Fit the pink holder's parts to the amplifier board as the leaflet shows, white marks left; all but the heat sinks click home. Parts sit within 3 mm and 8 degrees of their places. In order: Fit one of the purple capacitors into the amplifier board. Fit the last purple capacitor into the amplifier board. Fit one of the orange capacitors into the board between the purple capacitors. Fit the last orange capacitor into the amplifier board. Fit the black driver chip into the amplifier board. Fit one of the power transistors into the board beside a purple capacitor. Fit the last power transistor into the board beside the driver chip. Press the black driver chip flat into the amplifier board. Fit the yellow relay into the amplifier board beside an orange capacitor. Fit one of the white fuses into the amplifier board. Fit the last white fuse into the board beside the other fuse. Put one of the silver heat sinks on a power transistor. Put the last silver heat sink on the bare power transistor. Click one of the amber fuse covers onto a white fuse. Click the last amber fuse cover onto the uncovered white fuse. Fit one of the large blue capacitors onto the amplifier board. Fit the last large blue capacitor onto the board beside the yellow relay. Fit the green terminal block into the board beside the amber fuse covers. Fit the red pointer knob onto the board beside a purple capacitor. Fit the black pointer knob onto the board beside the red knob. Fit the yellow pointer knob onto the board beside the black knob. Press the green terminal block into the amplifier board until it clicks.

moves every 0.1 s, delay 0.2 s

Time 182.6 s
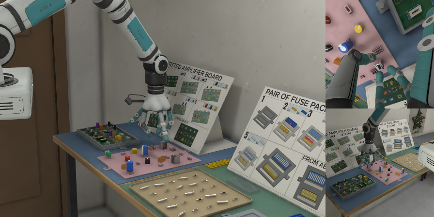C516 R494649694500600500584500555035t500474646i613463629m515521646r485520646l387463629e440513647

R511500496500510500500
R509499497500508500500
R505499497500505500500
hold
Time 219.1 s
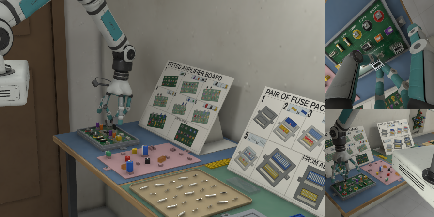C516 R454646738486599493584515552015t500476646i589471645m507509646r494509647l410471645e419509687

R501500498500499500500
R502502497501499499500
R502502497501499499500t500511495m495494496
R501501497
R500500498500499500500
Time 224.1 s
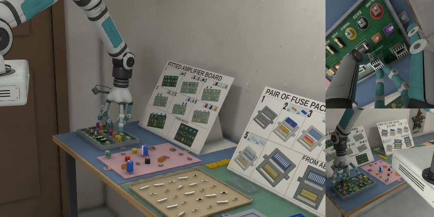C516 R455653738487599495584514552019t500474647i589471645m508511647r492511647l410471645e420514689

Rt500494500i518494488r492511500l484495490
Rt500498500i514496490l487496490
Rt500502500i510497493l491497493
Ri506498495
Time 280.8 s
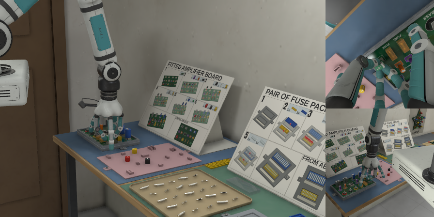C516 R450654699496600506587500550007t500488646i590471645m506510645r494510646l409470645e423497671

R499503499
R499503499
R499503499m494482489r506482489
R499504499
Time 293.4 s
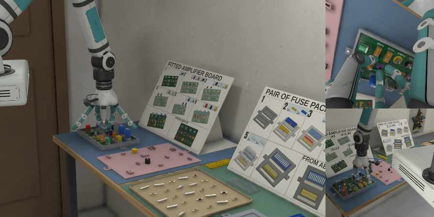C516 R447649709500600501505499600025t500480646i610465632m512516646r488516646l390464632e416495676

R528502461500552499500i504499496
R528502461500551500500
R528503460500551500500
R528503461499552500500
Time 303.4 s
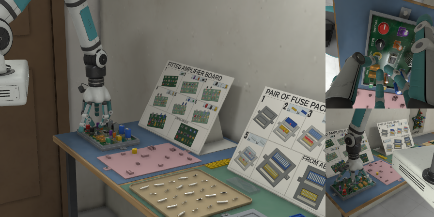C516 R439649720500600500599500487021t500481646i605466636m510515646r489515646l397467638e409496683

R539502455500463499500i505498495r499501500l495498495
R539503455500463499500i504499496
R540504456500463499500i503499497
R539505458500464499500
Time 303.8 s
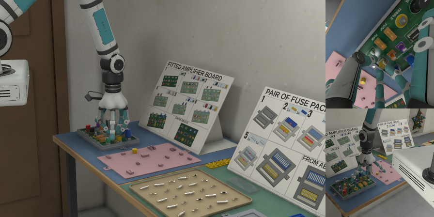C516 R457650701500600501591500541025t500480647i610464632m512517646r488517646l389464631e420496672

R533506462499468499500
R527505469499474499500i504499496
R516503482499484500500i503499497
R506501492
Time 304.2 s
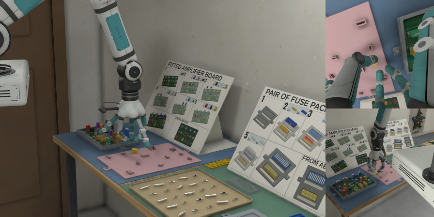C516 R472652684500600501560499580025t500480647i611464631m512517646r488517646l388463629e430498662

R501500497500498499500
R500499499
hold
hold
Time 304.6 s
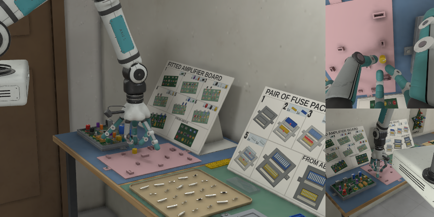C516 R475653681500600501552499586025t500480647i611464631m512517646r488517646l388463629e433500659

R498503502499499500500
R496507504499498500500
R497510504
R498512502500499500500
R499510500
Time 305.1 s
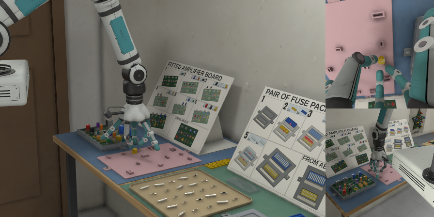C516 R475655682500600500550500586025t500480647i611464631m512517646r488517646l388463629e434501661

R499506499
hold
R499500499
Rt500502500i502499498m499499500r501499500
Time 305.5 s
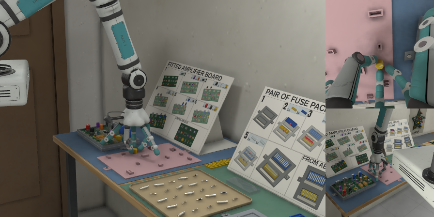C516 R474659682500600499550501587025t500480647i611464631m512517646r488517646l388463629e435504662

R500500499t500505500m498496500r503496500
Rt500505500
Rt500505500i501500499m497496500r503496500
Rt500505500m497496500r503496500
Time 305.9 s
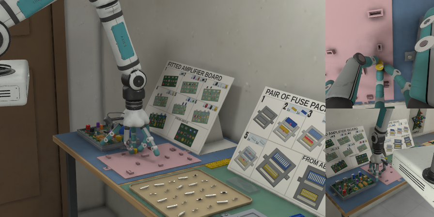C516 R474660682500600499550501587020t500483647i612463630m511515647r489515647l388463629e436505662

Rt500501500m498498500r500499500
Rt500508495i499500500m495494496r504494496l502501502
Rt500517488i497501502m491488490r509487490l504501504
Rt500523484i495502504m488483486r513483486l506502505
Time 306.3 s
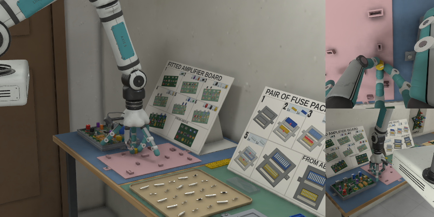C516 R475659682500600499550500587016t500485648i611464631m510513647r490513647l388463629e436505662

Rt500521485i495502504r512484487l506502505
Rt500520486i496501503m489484488l506502505
Ri498500501l506502505
Rl506502504
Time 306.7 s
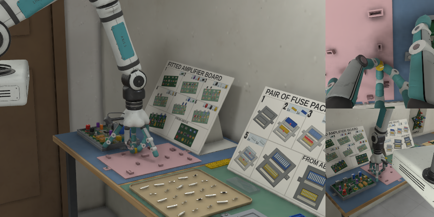C516 R474660682500600499550500587012t500487645i602467639m508512646r491512646l394465635e436505662

Ri501500499l506502504
Rl506502504
Rl507502504
R499496499
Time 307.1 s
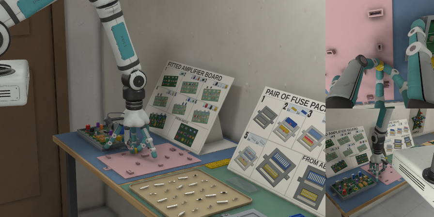C516 R474659682500600499550500587012t500487645i596469642m508512646r491512646l401468640e436505662

R497491501500501500500l505502502
R491483507500503500500l504502502
R482477516500505500500
R469478529500509500500
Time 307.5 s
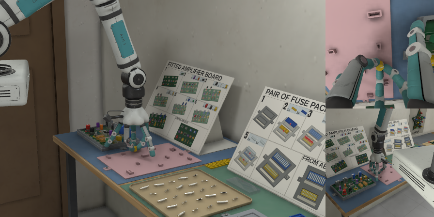C516 R474657683500600499551501586012t500487645i595469643m508512646r491512646l408470644e435503662

R458485539500513500500
R453492544501515500500
R451497546501515500500
R452501545501515501500
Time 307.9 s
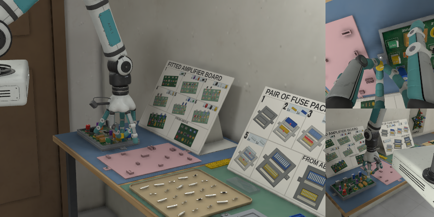C516 R460649697500600499563500577012t500487645i595469643m508512646r491512646l410471645e425496668

R455504543501514501500
R465505533501511501500
R476504522501507500500
R488503510501504500500
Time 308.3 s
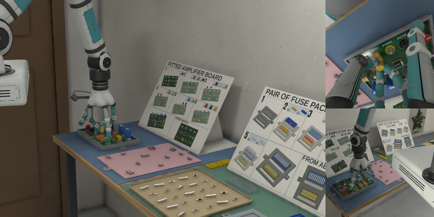C516 R440650717500600500578500562012t500487645i595469643m508512646r491512646l410471645e413496680

R496501503
hold
Rt500520487i504498497r512485488l501500500
R499499499
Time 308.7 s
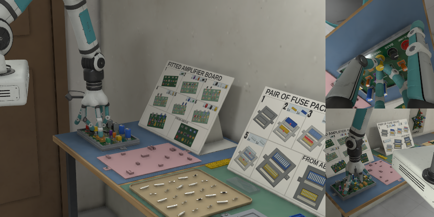C516 R436652721500600500581500558012t500487645i595469643m508512646r491512646l410471645e410497684

hold
R499500499500499500500
R499502499500497500500
R499504499500494500500
R499505500
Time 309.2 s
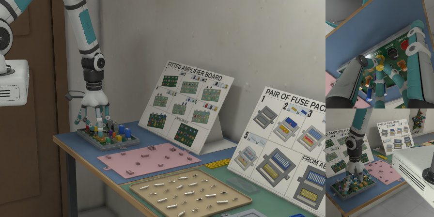C516 R436652721500600500581500559012t500487646i595469643m508512646r492512646l411471645e410498684

R499506499
R499507498
R499506499
R499505499
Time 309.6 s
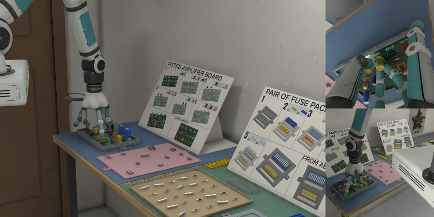C516 R436654722500600500578500563012t500487646i595469643m508512646r492512646l411471645e410499685

R499506499
R499506499
hold
R499506499
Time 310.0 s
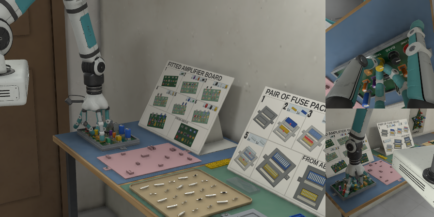C516 R436656722500600500578500563011t500487646i595469643m508511645r491511645l411471645e411501686

hold
R499506498
hold
hold
R499500499500498500500
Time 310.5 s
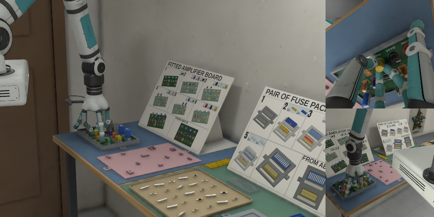C516 R436656722500600500578500563011t500487646i595469643m508511645r491511645l411471645e411501686

R499500499500496500500
R499502499500493500500
R499501498500490500500t500521486
R499501499500488500500
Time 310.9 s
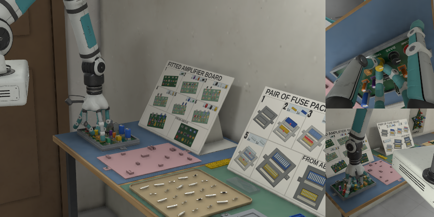C516 R436656722500600500576500565011t500487646i595469643m508511645r491511645l411471645e411501686

R499502499500488500500
R499501499500491500500
R500501499501493501500m493483489r515485488
hold
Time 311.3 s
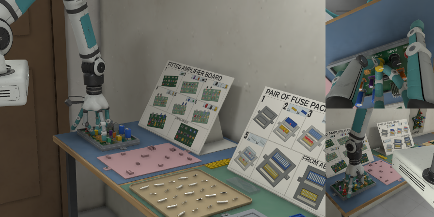C516 R436656721500600500566500575012t500488645i595469643m506512645r489511645l414463644e411501686

R500502499500496500500
hold
hold
R500501499501499501500
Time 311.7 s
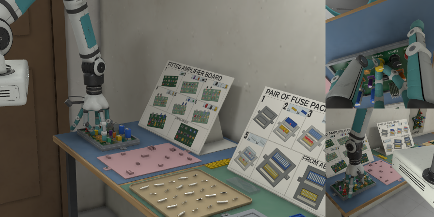C516 R436656721500600500563500577012t500488645i595469643m506513645r489511646l415461644e411501686

R500501499501502501500t499519487m493482489r516485487l496510501
R500501499501504500500
R500501499501505500500
R499502499501505500500
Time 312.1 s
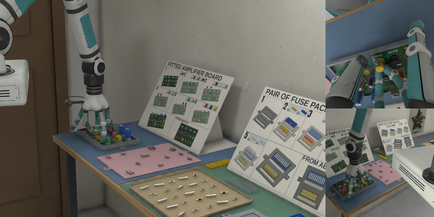C516 R436656721500600500566500575012t500488645i595469643m507512645r490511646l414463645e411501686

R499502499500505501500
R499501499500504501500
hold
hold
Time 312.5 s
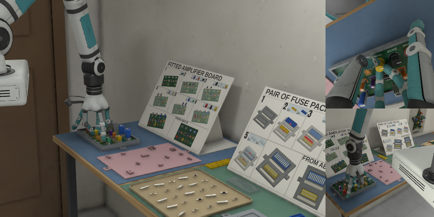C516 R436656721500600500572500569011t500488645i595469643m508511645r491512645l412469646e411501686

R499501499500500500500t499515490i503499498m493488492r510488491
R499500499t500505497i501500499m497496497r504496497
R498500499500502500500t500499500i501500500m500501500r500501500
R498500499500503500500r500501500
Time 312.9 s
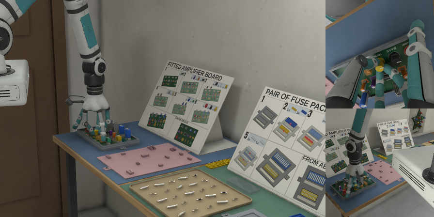C516 R436656721500600500574500567012t500487646i595469643m509511645r491512645l412470646e411501686

R499499499500504500500i502499499m501500500r500501500
R499499499500504500500t500500499m501500500l500499500
Rt500497500i503499498m502502500r499502500l496498498
Rt500496500m502503500
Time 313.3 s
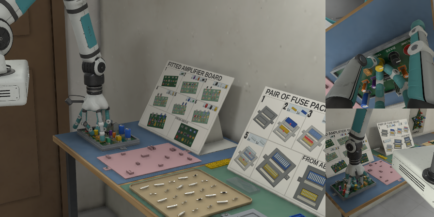C516 R436656722500600500577500564016t500485646i596469643m510512645r490514646l411471645e411501686

Rm501502500r499502499
Ri507498495r499501500l493498496
Ri506498496m500501501l487496492
R500497499i510497492l487496491
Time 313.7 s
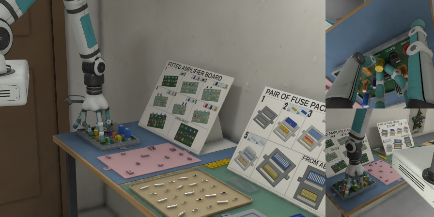C516 R436656722499600500578501563021t500481646i597468642m511515645r489515645l408469644e411501686

R500493499t500499501i507498494l489497491
R500487498i511497491r500500501l491498493
R500482496i511497491l493498494
R505484489501502500500i509497492
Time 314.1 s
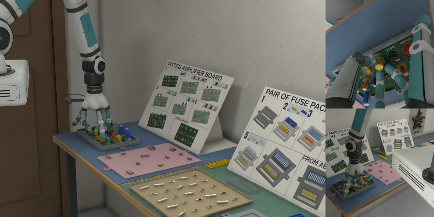C516 R436654721499600500578501563023t500480646i602467638m511516646r489516646l394465634e411500686

R512488479502504501500i504499496l499500499
R521494464503506502500i502499497
R527497455503507502500i503499497l498499498
R525499457503507502500l496499496
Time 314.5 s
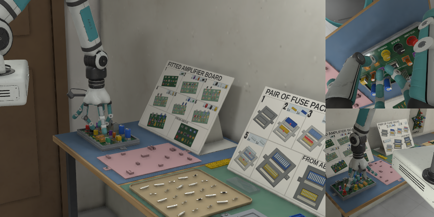C516 R439648715499600502580500560023t500480647i610464632m511516646r489516647l391465632e411495680

R520499465502506501500
R511500478501504500500
R504500491
Rl498499497
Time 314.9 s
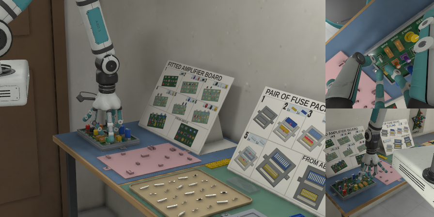C516 R449648698496600506586500552023t500480647i611464631m511516646r489516647l390465632e419492669

R500499499
hold
Rl498499498
Rl498499498
R499503501
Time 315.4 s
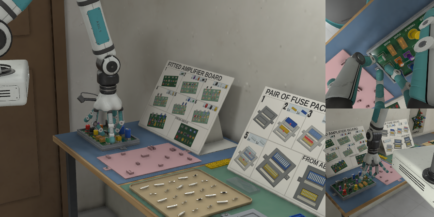C516 R450648697497600506586500551023t500480647i611464631m511516646r489516647l391465633e420492668

R498507504l496499496
R498511503500501500500
R499512501
R499510500
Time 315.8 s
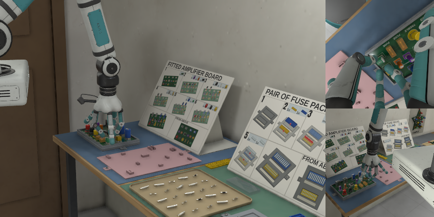C516 R449651699497600506586500551023t500480647i611464631m511516646r489516647l392465633e421494669

R499506499
R500502499
R500500499
hold
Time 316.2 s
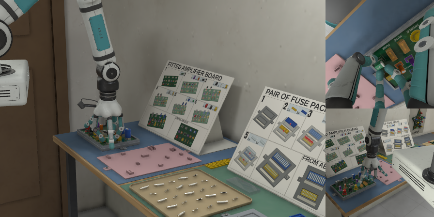C516 R449655699497600506586500550023t500480647i611464631m511516646r489516647l392465633e423497671

Rt500502500i501499498m499499500r501498500
Rt500506500m497496500r503496500
R499500499r503496500
Rt500506500i503499497m497496500r503495500
Rt500506500m497496500r503495500
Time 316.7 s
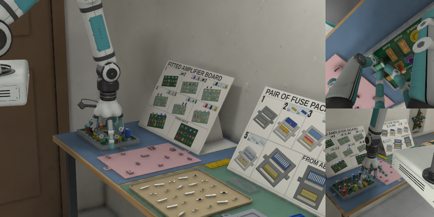C516 R449655699497600506586500550018t500484647i609464632m510514647r490514647l392465633e423497671

Rt500503499m499499499r501499499
Rt500509494i502500498m495494495r505493494l497499497
Rt500517488i499501501m491487490r510486489l500500499
Rt500522484i496502503m488483487r513482486l503501502
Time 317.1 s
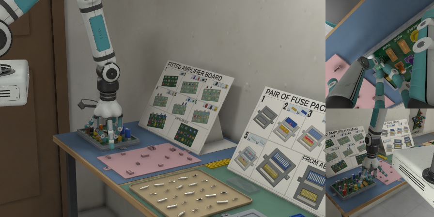C516 R449655699497600506586500550012t500487648i610464632m508512647r492512648l392465633e423497671

Ri495502504r512483487l504501503
Ri496501503m490484488r511483487l503501503
Ri498500501l502500501
Ri499500500
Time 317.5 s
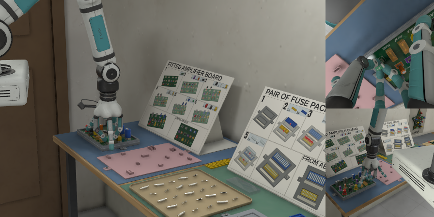C516 R449655699497600506586500550009t500489646i602467639m507511645r493511646l398467639e423497672

Rl502501501
Rl504502503
R500500499l505502503
R500502499
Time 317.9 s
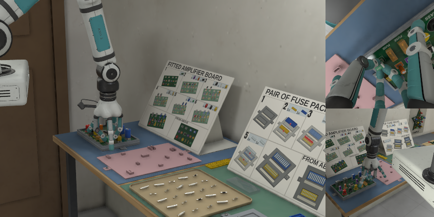C516 R449655699497600506586500550009t500489646i596469643m507511645r493511646l401468640e423497672

R499505499
R499506499i504499497r510483488l502501501
R499506499m491484489l503501501
hold
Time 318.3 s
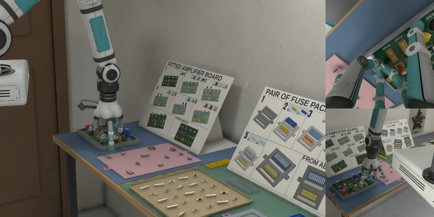C516 R450656699497600506586499550008t500489645i595469643m507511645r494511646l405469643e423498672

R499505499r509483488l503501501
R499506499l503501501
hold
Rm490485489r511484488
R499506499
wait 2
R499501499t500511494i503499498m495492495r506491495
Rt500499500i501500500m500499500r500499500
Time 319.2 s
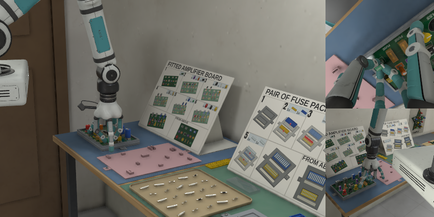C516 R450656699497600506586499550008t500489645i595469643m507510645r494510645l411471645e424498672

Rm500500499r500500499
R499501499m500501500
Rt500500499m501501499r500501499
Rt500499499m501501500r499501500l498499499
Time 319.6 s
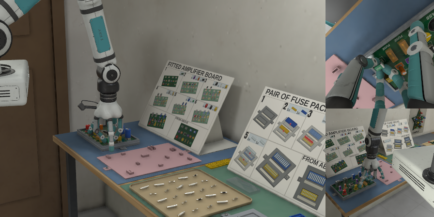C516 R450656699497600506586500550011t500486646i595469643m507511645r493511646l411471645e424498672

R499499499t500497499i503499498m502502500r498502500l496499498
Rt500497500r498502500
hold
Rt500499501i508497494m501501501r499501501l490497494
Rt500499501i509497493m501501501r499501501l488496493
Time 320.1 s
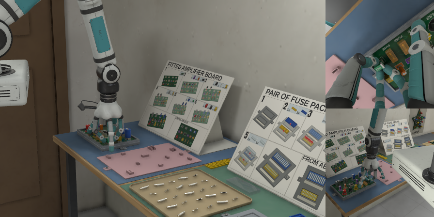C516 R450656699497600506586500550016t500484645i597469642m509513645r491513645l408471643e424498672

R499497498t500499501i512496491m501501501r499501501l485495490
R499492499i509497492l488496491
R499480499
R498467500t500498500i504499497m502502500r498502500l495498496
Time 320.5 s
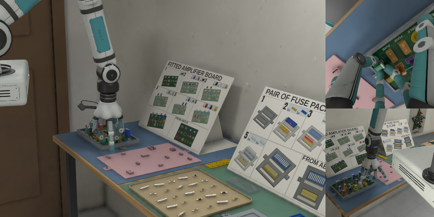C516 R449656699497600506586500550019t500482646i606466635m510514646r490515646l396467637e423498672

R495452501t500494500i502499498m504505500r496504500
R492440502499500500500t500491500m506507500r494507500
R490434503498500500500t500490500m507509501r493509501
R489435504498500500500t500489500m507509501r493510501
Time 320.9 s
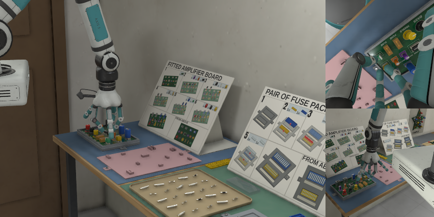C516 R449642700497600506586499550024t500480646i612464630m511516646r489516646l387464629e416488667

R488446504498500500500t500489500m507510500r493510500
R487459504498500499500t500489500m507510500r493509500
R487475505t500491500m506508500r494508500
R488487505498500500500
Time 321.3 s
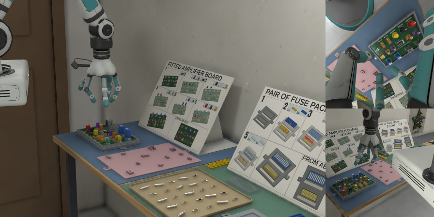C516 R444616702498600504586500550051t500466647i612463629m519527647r481527647l387464629e399474655

R488496505498500500500
R489498505
R490499503499500500500
R492499502
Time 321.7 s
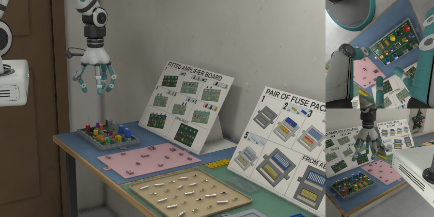C516 R439609704499600501586500550069t500458647i612463629m525534647r475534647l387464629e393471652

R495500501
R498499500500500499500
R499499499
hold
